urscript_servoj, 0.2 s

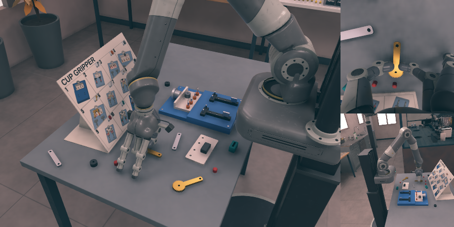R joints -13 38 14 125 -31 23 -43, 443 185 12, 0 0 -100, 7 100 0, 9, tips 0 -19 158, 30 117 163, 0 13 160, -30 117 163. Torso joints 830. Base. Camera 62 821 750, 33 -72 -61, -91 -42 0
servoj([-0.2288, 0.6640, 0.2425, 2.1776, -0.5493, 0.3978, -0.7552])
rq_move(241)
set_thumb([0.000, -0.019, 0.158])
set_index([0.030, 0.117, 0.163])
set_middle([0.000, 0.013, 0.160])
set_ring([-0.030, 0.117, 0.163])
set_torso([0.830])
set_base([0.000, 0.000, 0.0000])

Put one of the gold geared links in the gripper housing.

servoj([-0.2151, 0.6412, 0.2584, 2.1816, -0.5448, 0.4221, -0.7710])
rq_move(255)
set_thumb([0.000, -0.015, 0.156])
set_index([0.030, 0.109, 0.169])
set_middle([0.000, 0.006, 0.156])
set_ring([-0.030, 0.109, 0.169])
set_base([0.000, 0.000, -0.0001])
